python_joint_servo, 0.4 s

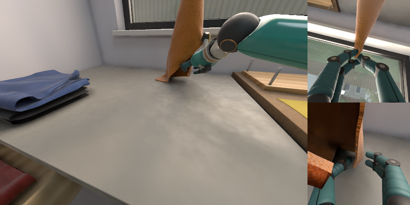R joints 71 34 -49 93 16 -58 142, 682 -23 864, 80 27 -53, 32 -95 1, 31, tips 0 -25 146, 12 24 147, -12 23 147. L joints 131 41 -62 63 -107 81 145, 691 24 1254, 71 -17 -69, 5 98 -20, 0, tips 0 3 144, 12 -8 148, -12 2 144. Torso joints 424. Base. Head 14 32. Camera 189 22 979, 83 21 -52, 25 -97 0
right.servo_j([1.238, 0.597, -0.850, 1.617, 0.276, -1.019, 2.470])
right.gripper.move(0.031)
right.move_thumb(0.000, -0.025, 0.146)
right.move_index(0.012, 0.024, 0.147)
right.move_middle(-0.012, 0.023, 0.147)
left.servo_j([2.279, 0.709, -1.081, 1.105, -1.872, 1.420, 2.523])
left.gripper.move(0.000)
left.move_thumb(0.000, 0.003, 0.144)
left.move_index(0.012, -0.008, 0.148)
left.move_middle(-0.012, 0.002, 0.144)
torso.move(0.424)
base.move(0.000, 0.000, 0.000)
head.move(0.250, 0.550)

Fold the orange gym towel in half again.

right.gripper.move(0.016)
right.move_thumb(0.000, -0.017, 0.146)
right.move_index(0.012, 0.017, 0.147)
right.move_middle(-0.012, 0.014, 0.147)
left.servo_j([2.279, 0.709, -1.081, 1.106, -1.873, 1.420, 2.524])
left.move_thumb(0.000, -0.026, 0.124)
left.move_index(0.012, 0.020, 0.132)
left.move_middle(-0.012, 0.021, 0.133)
head.move(0.252, 0.549)
